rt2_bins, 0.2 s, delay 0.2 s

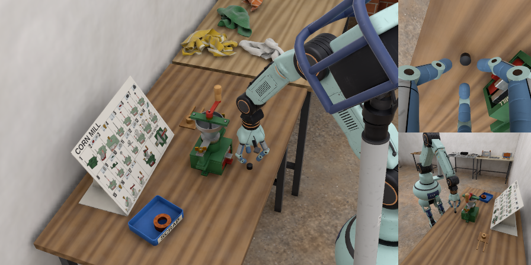R 472 4 864, 0 -1 -100, 90 43 0, 42, tips 0 -29 146, 25 15 146, -25 14 146. Base. Camera -318 901 2075, 56 -48 -67, -68 -73 -6

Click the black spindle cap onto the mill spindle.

0 128 128 121 128 128 128 180 128 128 128 128 128 128 128 128 128 128 128 128
